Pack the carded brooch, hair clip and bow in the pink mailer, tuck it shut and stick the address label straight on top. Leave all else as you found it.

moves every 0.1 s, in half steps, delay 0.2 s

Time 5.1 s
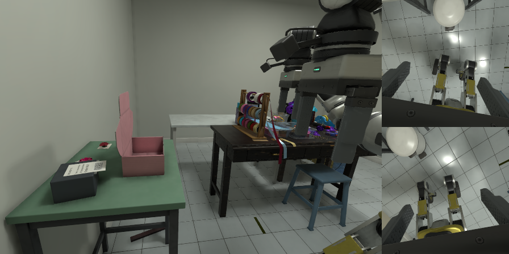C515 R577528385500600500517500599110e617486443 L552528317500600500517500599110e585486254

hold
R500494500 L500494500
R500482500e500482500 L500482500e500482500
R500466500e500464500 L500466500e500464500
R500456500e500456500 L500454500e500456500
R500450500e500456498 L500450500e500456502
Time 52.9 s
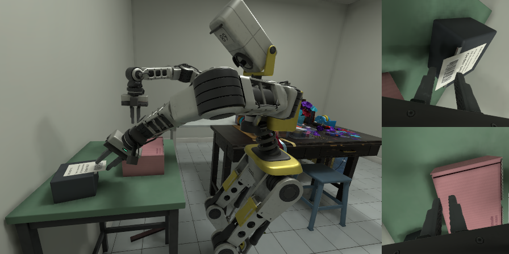C515 R437555447497600500599503516012e491495497 L427577384425566505435429472030e512510333

L502500500500500500495
hold
L500500500500500500495
hold
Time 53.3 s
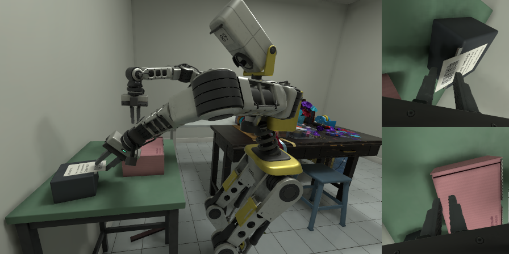C515 R437555447497600500599503516012e491495497 L426577384425566506435429472025e512511333

L500500500500500500495
hold
L500500500500500500495
hold
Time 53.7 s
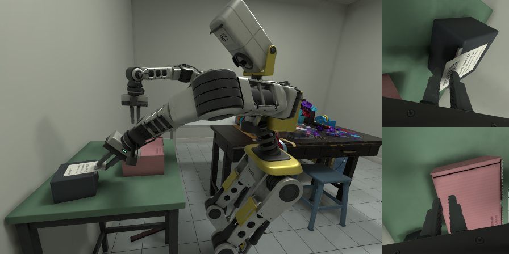C515 R437555447497600500599503516012e491495497 L426577384425566506435429472015e512511333

L500504500500500498497
hold
L498508500500500498497
hold
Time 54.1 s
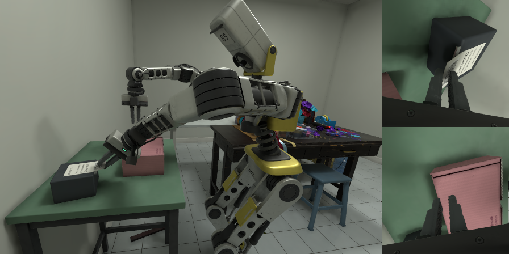C515 R437555447497600500599503516012e491495497 L426576384425566505436429473010e512510333

L498510500
L498496500
L498478500501500496497
L498456500
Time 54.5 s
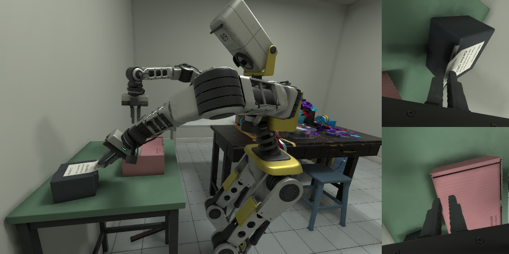C515 R437555447497600500599503516012e491495497 L426576384425565505436428473008e512510333

L500438500500500498497
L495426497e513456497
L496430501e512454501
L508434518500502498500
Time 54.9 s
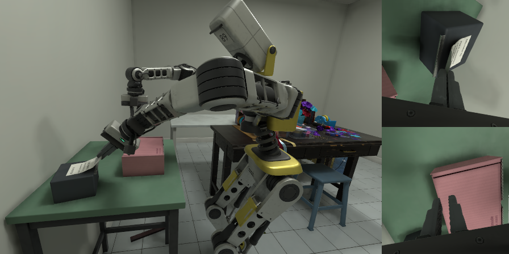C515 R437555447497600500599503516012e491495497 L426566384425566506435429473000e514505332

L523442539500506498500
L536462561500508500500
L545480575500510500500
L547488582500512500500
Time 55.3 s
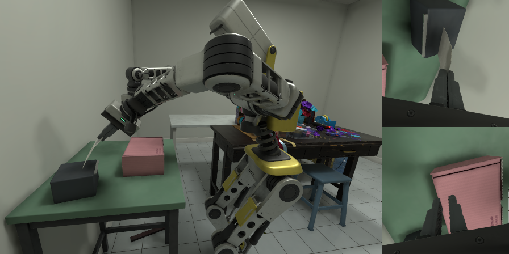C515 R437555447497600500599503516012e491495497 L427552388426567507434430474000e516496333

L547490582500512500500e484482529
L548490580500512500500e483478535
L548488580500512500500
L549490583500512500500
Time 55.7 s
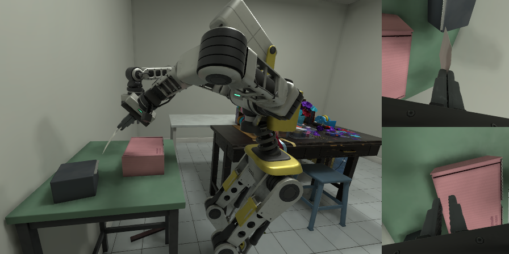C515 R437555447497600500599503516012e491495497 L438548405427567513432430480000e513493338

L548492580500510500500
L542502571500510500500
L533510556502508500500e485496535
L519508532
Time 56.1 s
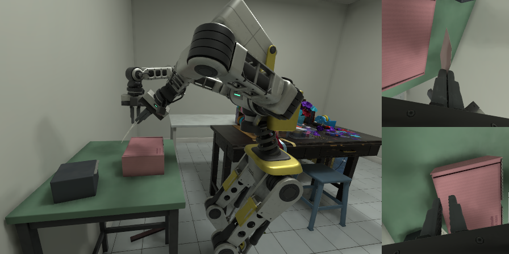C515 R437555447497600500599503516012e490495497 L448546424428567519431429486000e509489347

L506502510500502500500
hold
hold
L500520500
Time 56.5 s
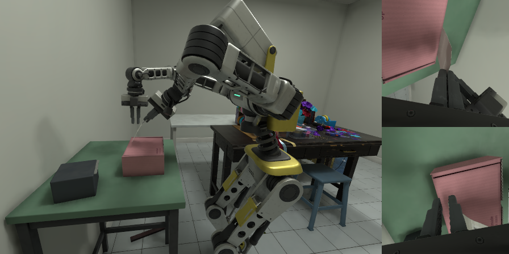C515 R437555447497600500599503516012e491496497 L453547431429566522430429488000e506489352

L502538499
L508542500
L518538503
L524536504
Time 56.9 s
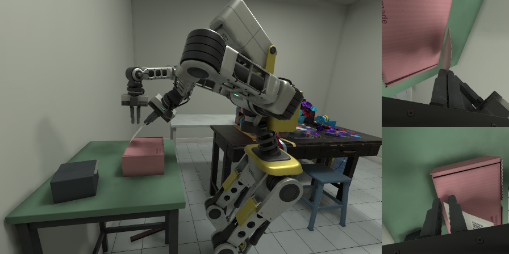C515 R437555447497600500599503516012e491496497 L453551431429566523430429488000e505491352

R501502494 L526536503
R508518461 L524538502e491518512
R518536428 L522538503
R522548423 L518538503
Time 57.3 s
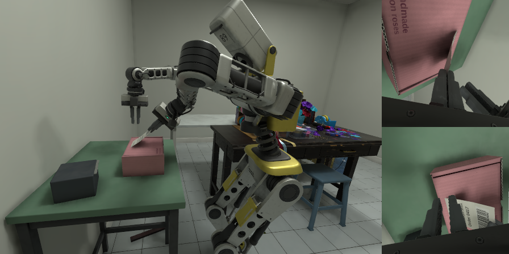C515 R437555446497600500599503516012e491496496 L458560432429566523430429488000e503496353

R521550435 L512534501
R520554462 L508530502
R518556488 L506526501
R511548499 L504516501
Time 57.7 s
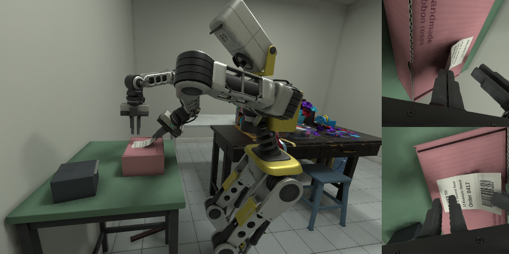C515 R442565431497600500599503516012e489501486 L462568432429566522430429488000e501501355

R504534501 L502506500500500498520
R500518500 L498504500
L494496500
L494494500500500500500
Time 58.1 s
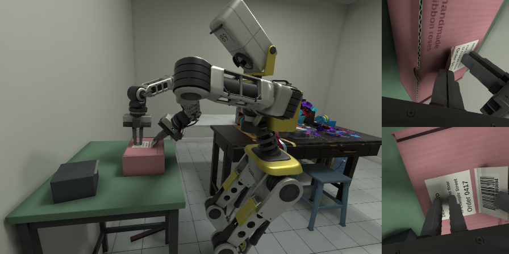C515 R444575429497600499599503516012e488505486 L462571433428566522431429488011e500504355

L499494498
L518482488
L536466474e519466476
L539466444499500498500
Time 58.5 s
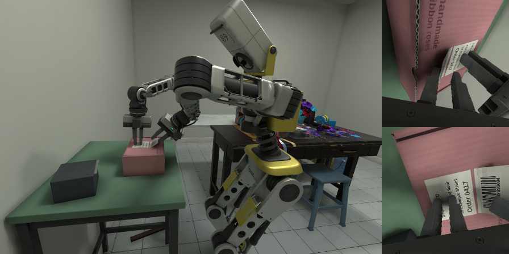C515 R444575429497600499599503516012e488505486 L462570432429566523430429488020e500503355

R500506502 L530474415497500495500
R503494503 L511476400495500486500
R516482504 L495474398493500480500e584464412
R545480509 L488472400492500475500
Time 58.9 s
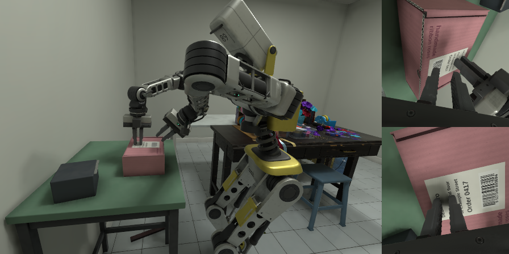C515 R444575429497600499599503516012e488505486 L470563420430568522429430489020e508497342

R567494511 L486470401490498473540
R548514508 L484470401491498471540
R516528504 L484474409492500473540
R502522500e499504496 L492484444494502484511
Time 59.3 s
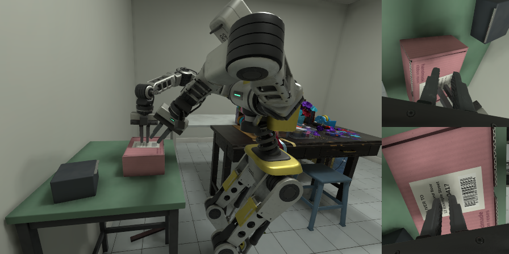C515 R453572431497600499599503517012e489500492 L468557398443580517418443492028e527491325

R500506500
R504494501
R510482502
R522482503
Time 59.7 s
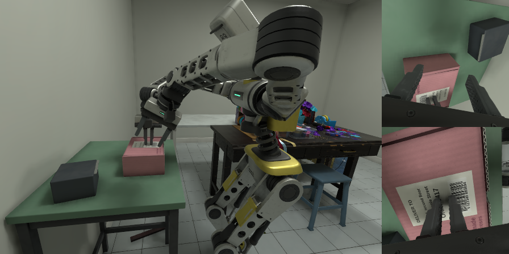C515 R455575431497600499599503516012e489500493 L466553385454587515411454494070e534491321

R532496504
R522514503
R508524500
R502520500
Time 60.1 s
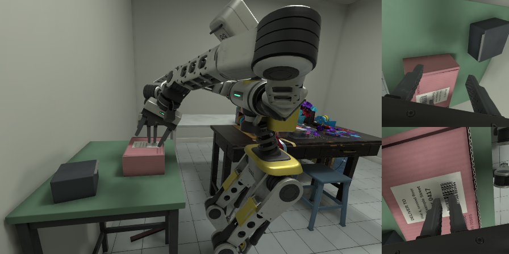C515 R460573432497600500599503516012e490497495 L466553385454587514411454494070e534491321

R500502502
R499472506500498500500
R494438515500496500540
R488428540500490498540
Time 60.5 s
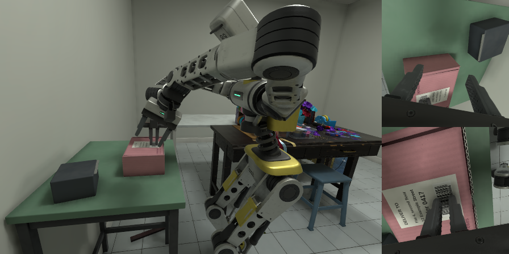C515 R461575432497600499599503516012e490498496 L466553385453587514411454494070e534491321

R483438566501482496537
R479448581500478498500
R478452587500478498500e521482563
R478452587503478497500
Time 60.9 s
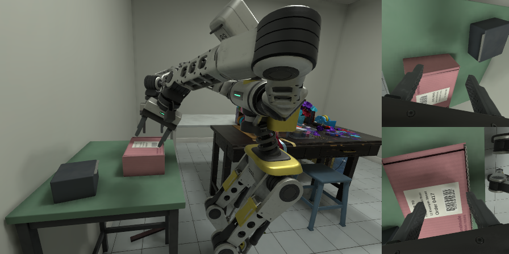C515 R458562441498600500597502524070e492493504 L466553385454587514411454494070e534491321

R479456581503480497500
R487474550500488498500
hold
hold
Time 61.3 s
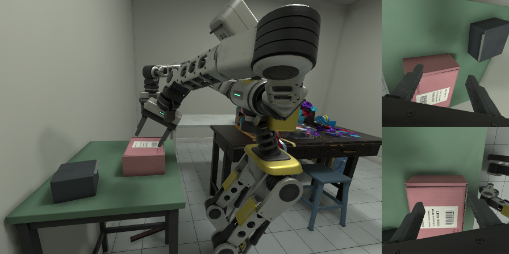C515 R453551460500600500592500540070e497490517 L466553385454587514411454494070e534490321

R500500498
L500500500
hold
hold
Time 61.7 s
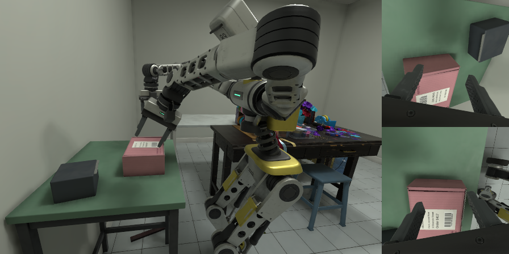C515 R453550462500600500591500542070e498490518 L466553385454587514411454494070e534490321

hold
hold
hold
hold
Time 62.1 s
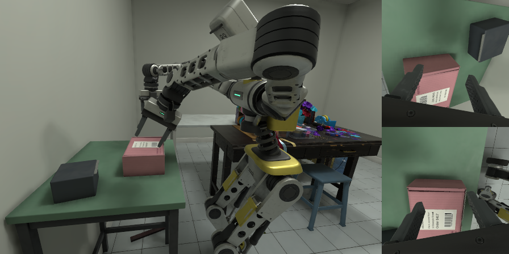C515 R453550462500600500591500541070e498490518 L466553385454587514411454494070e534490321

hold
hold
